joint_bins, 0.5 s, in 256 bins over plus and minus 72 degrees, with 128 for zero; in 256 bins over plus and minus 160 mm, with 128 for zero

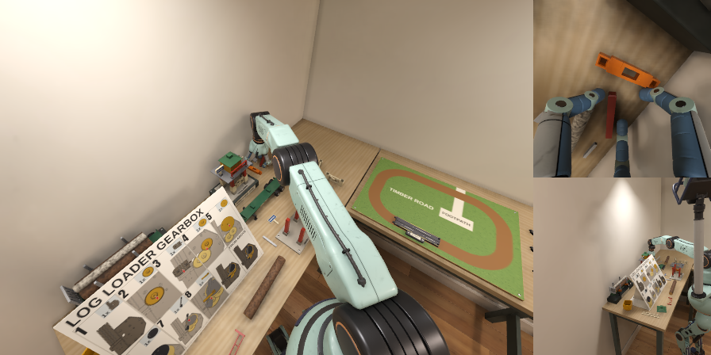R joints 11 73 29 3 64 -35, 714 -129 20, 13 1 -99, 91 39 12, 56, tips 0 -36 147, 31 18 147, -31 18 147. Torso joints 289. Base. Camera 41 174 719, 59 -31 -74, -46 -89 0

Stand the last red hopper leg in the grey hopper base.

128 128 129 128 128 128 54 128 135 127 120 124 126 136 123 126 128 128 128 128
